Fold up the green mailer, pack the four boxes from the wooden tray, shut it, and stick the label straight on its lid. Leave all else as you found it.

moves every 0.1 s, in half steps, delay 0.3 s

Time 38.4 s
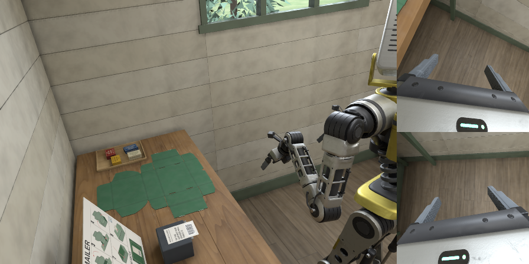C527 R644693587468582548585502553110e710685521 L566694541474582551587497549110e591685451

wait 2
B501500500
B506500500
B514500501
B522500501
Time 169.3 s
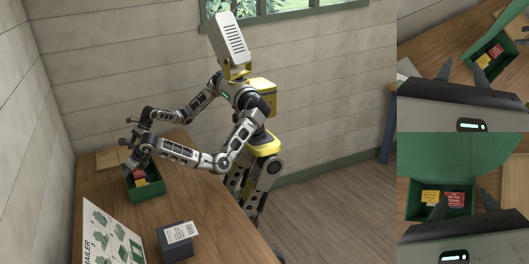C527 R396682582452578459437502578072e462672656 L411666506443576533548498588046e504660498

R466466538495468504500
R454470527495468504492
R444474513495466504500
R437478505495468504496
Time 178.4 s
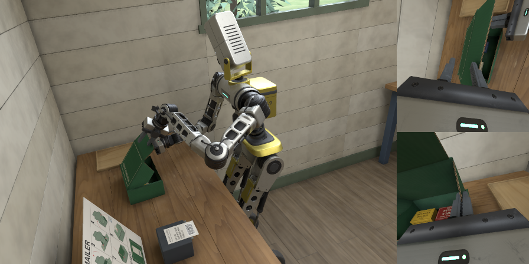C527 R402689585408511463463500593003e495695663 L421659551433572518574561529049e503649493

L474552489500500496503
L475536492503500488500
L481524496507500476497
L486516501510500471500
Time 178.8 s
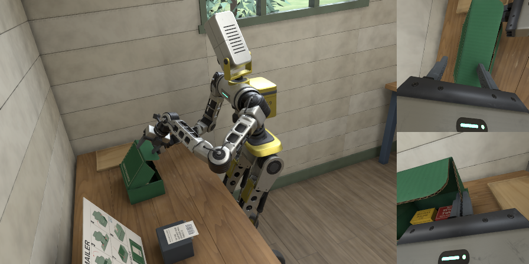C527 R402689585408512463463500593002e494694663 L419669550434573518574560530071e505653494

L486512504513500470500
L486512504513500470497
L486510504513498470494
L486510504512498472500
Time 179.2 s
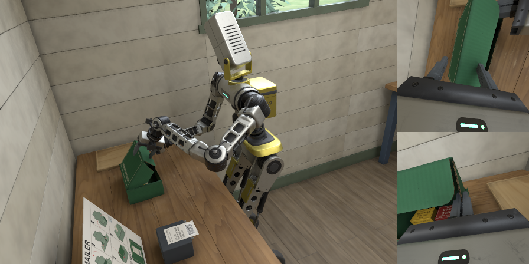C527 R402689585407513464464500593002e494694663 L416673550448582523584544533068e499651498

L485510505512500472497
L485508505512500472500
L486508504511500474497
L486506501505498491500
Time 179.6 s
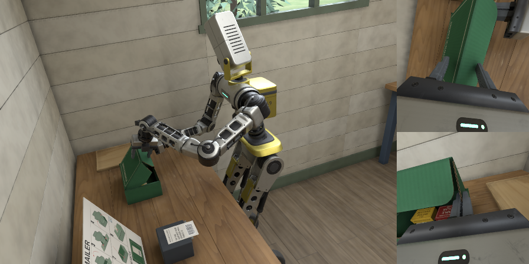C527 R401689586407513465465499594002e494694663 L414676550467590530591521536060e492648504

L486506496498498508500
L489504498
L494502499
hold
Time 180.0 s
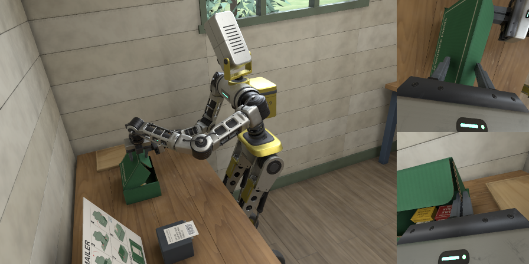C527 R401689586407513466465499594003e494694662 L411677551479591535593507536058e489646509

L496500500500500504487
hold
hold
hold
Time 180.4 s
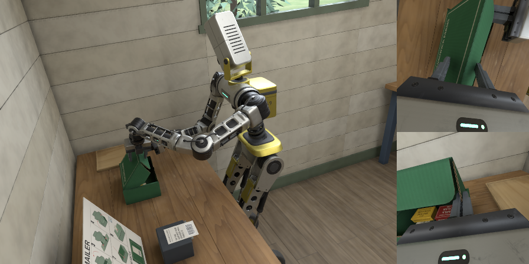C527 R401689586407513466466499594003e494694662 L411677550477591534593509536058e489646508

R508500498497494501510 L497500501500498500490
R527496505 L497500501500498500490
R546494513497496501514
R558494520
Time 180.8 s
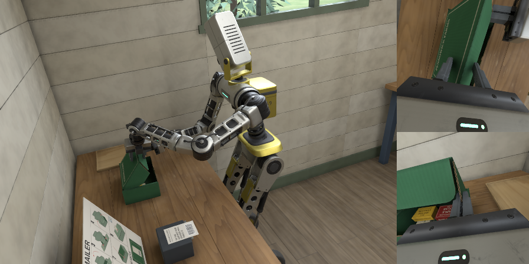C527 R401689585407513466466499594003e494694663 L410677550476591534593511536040e489646508

R559492525
R537492547
R510492550
R499496530
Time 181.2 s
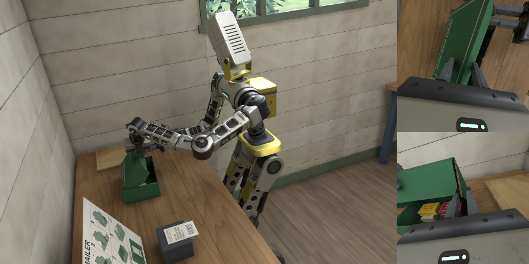C527 R411687589407512464464500593018e502696669 L410677550476591534592511537039e489646508

hold
hold
L500500500
hold
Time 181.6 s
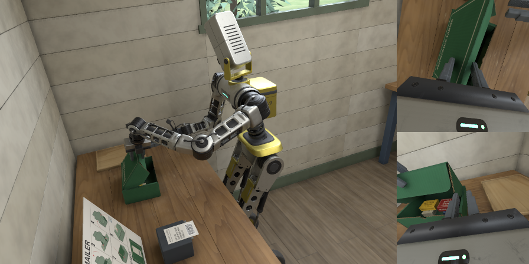C527 R415686596408512464463500593018e504694676 L410677550476591534592511537039e489646508

R500500500
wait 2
R486484543 L510518506498500508500
R473470577500498500500 L522534510494500515500
R480478558 L527544513490500522500
R492494521 L522544513487500530495
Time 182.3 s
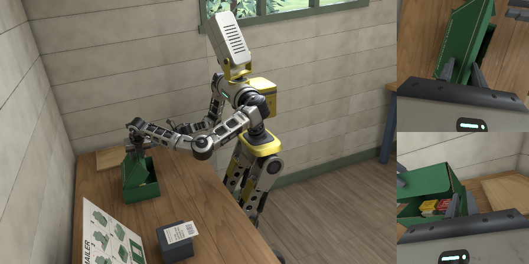C527 R414686597408512464463500593018e503693678 L410677550475591534592511537039e490647507

L521542508488500532500
L519540507488500532500
L517540507488502532500
L514538508489502531490
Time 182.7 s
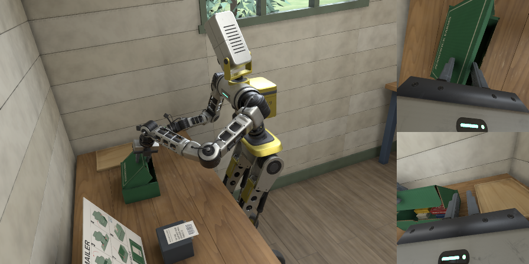C527 R411682607408512463463500593018e502690686 L415684552457587526588533535037e499656500

L512526507496502514490
L514516508503500495512
L513508505506500482500
L511506504508500479520
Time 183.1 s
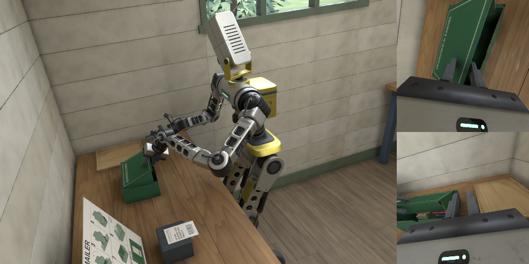C527 R411682607408512463463500593018e502690686 L418692554438576519578555531031e507662497

L510500503509500477500
L511500504509500477509
L511500504510500476500
L511498504510500476508
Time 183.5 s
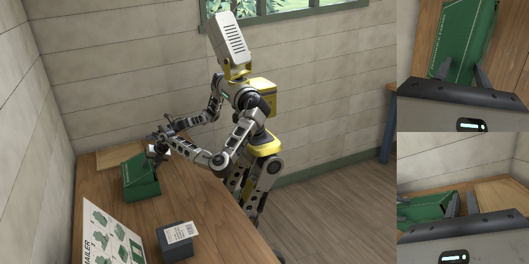C527 R411682607408512463463500593018e502690686 L421693555447582523583545533053e505661498

L513504505508500479500
L513512505506500485508
L513528505501500498500
L511538504497500510504
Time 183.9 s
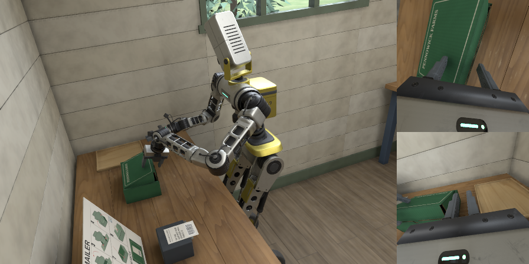C527 R411682607408512463463500593018e502690686 L423692556462588529590527536070e502659500

L510542503494500515500
L506542501493500517504
L503540499492500518500
L500536500493500519500
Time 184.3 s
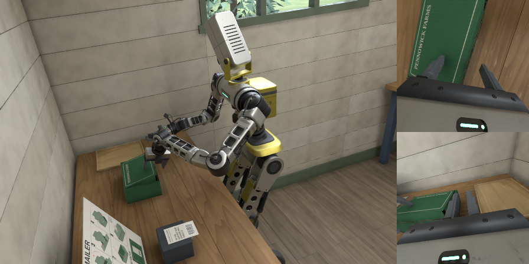C527 R411682607408512463463500593018e502690686 L425698557461587529589528536084e505663499

L500522500495500513500
hold
R498500499
hold
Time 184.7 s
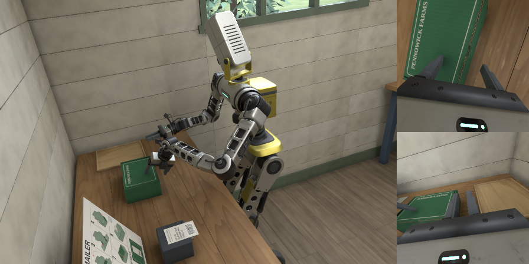C527 R411682607408512463463500593018e502690686 L426705557448582524584543534089e510667498

L503502499501500498497
L506480497497498501500
L512456488494496506496
L523442460489494515500
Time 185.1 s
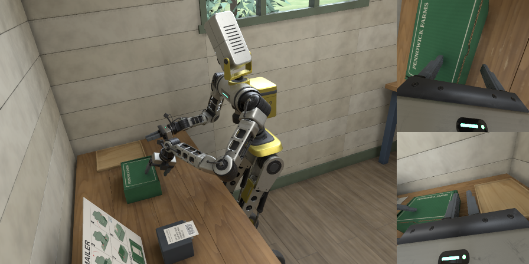C527 R411682607408512463463500593018e502690686 L426705557447582523583545533086e510667498

L541450434486492520494
L551472416485492521500
L553492410485492521495
L553502406486492520500
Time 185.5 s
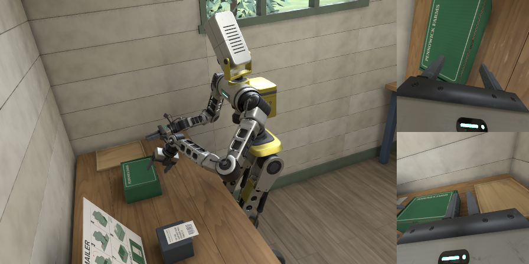C527 R411682607408512463463500593018e502690686 L431695549439578514577555533076e516663491

L553502406484492519494
L555502407484492519500
L555504407486492520495
L556504405486492520500
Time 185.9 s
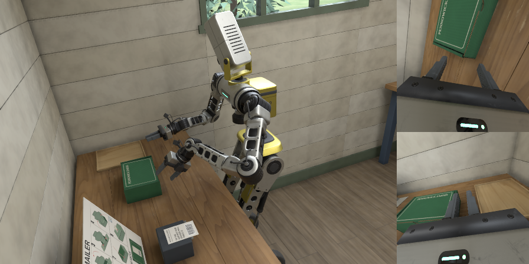C527 R411682607408512463463500593018e502690686 L443694528427568502566569530065e537658480

L556502405486494520494
L555500407484492519500
L555502407484492519495
L555502407486492520500
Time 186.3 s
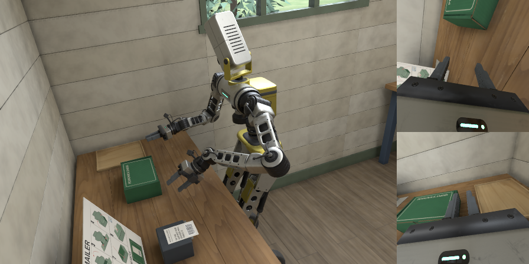C527 R411682607408512463463500593018e502690686 L456695508418556491553581525054e558644474

L557502406486492520494
L556500408486492520500
L555498407485492521494
L555500407485492521500
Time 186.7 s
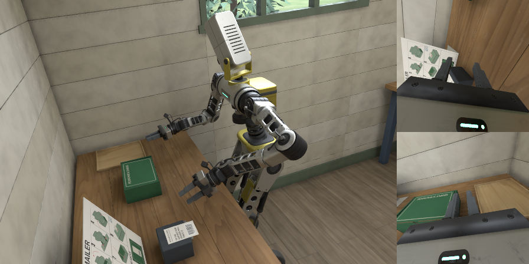C527 R411682607408512463463500593018e502690686 L468695487412543480540590518043e567627473

L554500411486494520500
L546498430489496515500
L532498449493496512500
L516500472496496507500
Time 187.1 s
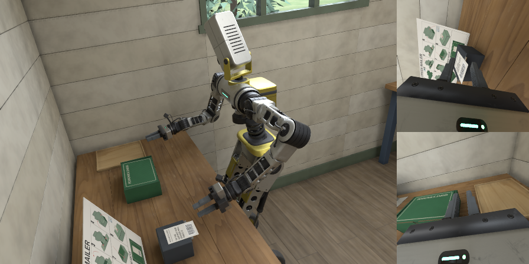C527 R411682607408512463463500593018e502690686 L481695467408527472525596510037e569620473

L505502491499498502497
hold
hold
hold
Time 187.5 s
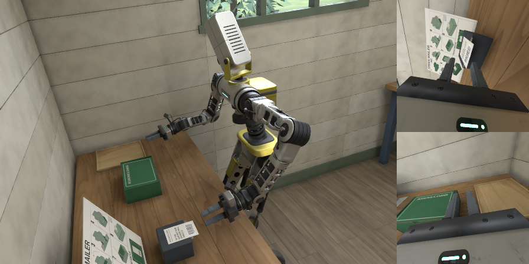C527 R411682607408512463463500593018e502690686 L485695461407521469520598507034e569619474

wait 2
L489516498500500500496
L476530493500500500491
L459534487
L449528484
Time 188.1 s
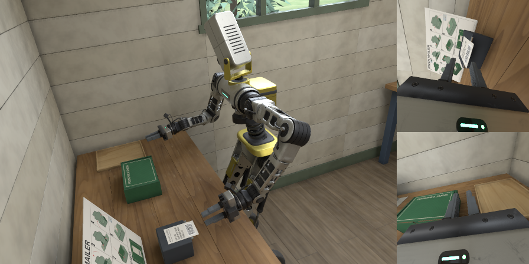C527 R411682607408512463463500593018e502690686 L484696461407521469520598507030e569621473

L457516486
L473504491
L488500497
hold
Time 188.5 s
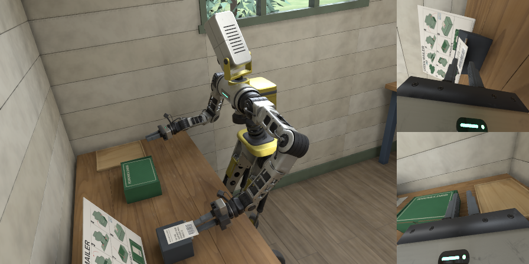C527 R411682607408512463463500593018e502690686 L475702457407521469519598507025e567632473

hold
L500500500500500500475
hold
hold
hold
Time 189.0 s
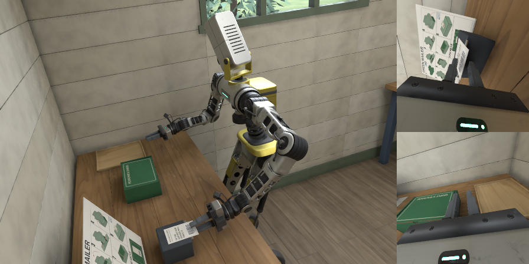C527 R411682607408512463463500593018e502690686 L473702457407521469520598507025e567633473

L503510499
L503502499
L504490500
L506474501
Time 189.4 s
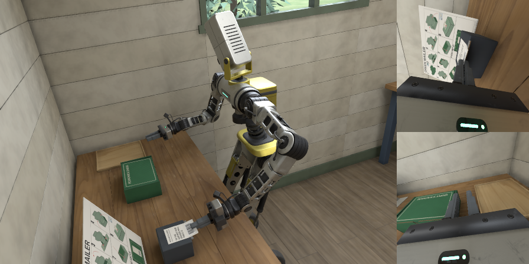C527 R411682607408512463463500593018e502690686 L473701457407519469518598506000e567632473

L510462503
L513444505
L516432505e517430507
L518432506
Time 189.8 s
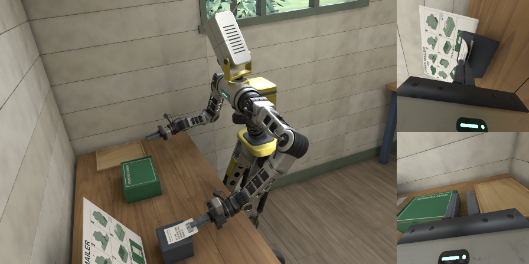C527 R411682607408512463463500593018e502690686 L474697457407521469519598507000e568626473

L516446505
L508470502
L502490501
hold
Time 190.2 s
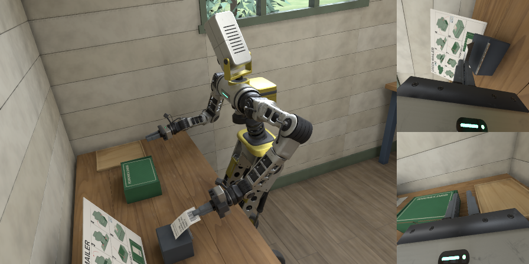C527 R411682607408512463463500593018e502690686 L477683458407521469520598507000e571612475

hold
L485500521
L468500546
R495502493503496495500 L455500569500502500500
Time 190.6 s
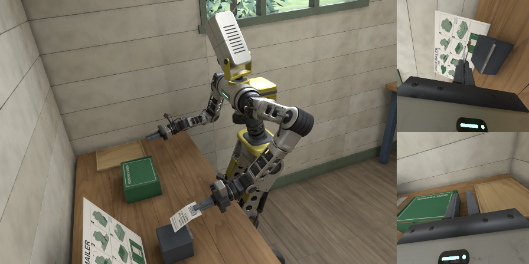C527 R411682607408512463463500593018e502690686 L478681459407521469520598507000e571611475

R491504483508492491497 L447498583
R486506476512486488500 L444498588
R484506472514482485500 L444498588
R483506469515482483500 L444498588
